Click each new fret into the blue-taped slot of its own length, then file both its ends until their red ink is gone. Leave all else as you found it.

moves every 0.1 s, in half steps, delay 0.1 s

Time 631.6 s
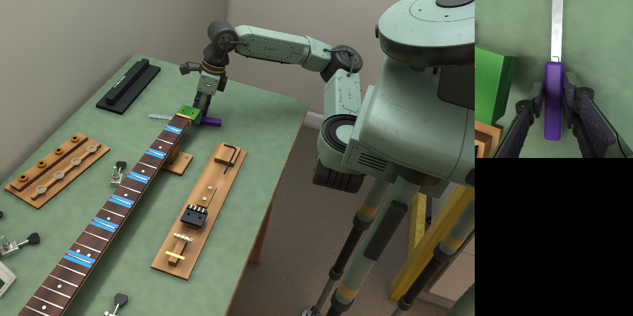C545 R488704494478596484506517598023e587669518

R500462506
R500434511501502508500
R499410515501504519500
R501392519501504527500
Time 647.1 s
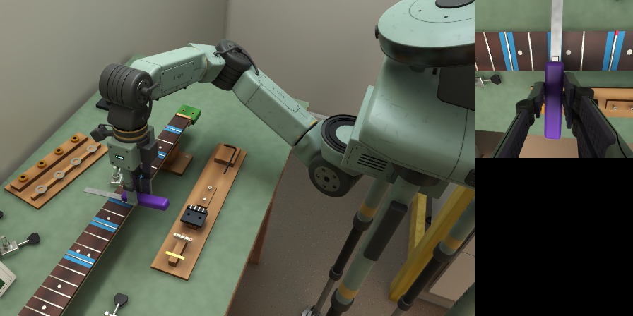C545 R464676395502599486536512593023e505649476

R543490484
R526494490
hold
hold
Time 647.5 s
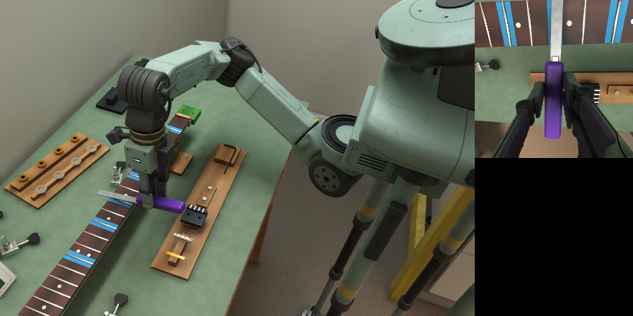C545 R471675393503599486536512593023e506646477

hold
R500492506
R502484516499500496500
R510486539
R519494559
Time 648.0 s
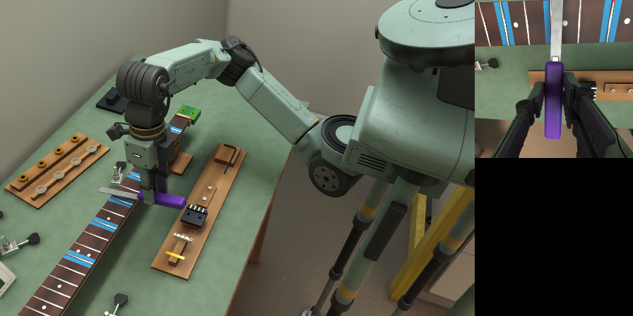C545 R471673395504599486536512593023e507646477

R525498568
R524500566
R519508546
R510516528e513518523
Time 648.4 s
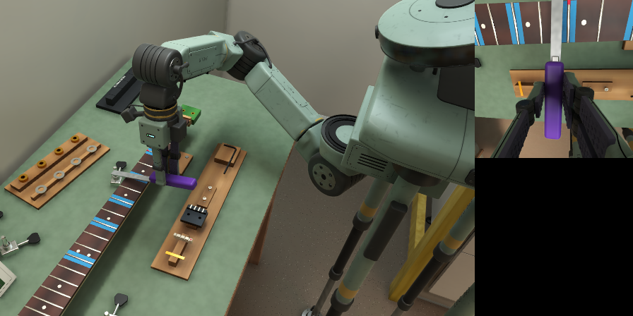C545 R476673408504599485536512592023e514648487

R489518517e498516507
R469516514
R455514517e496498495
R447516517e500486494
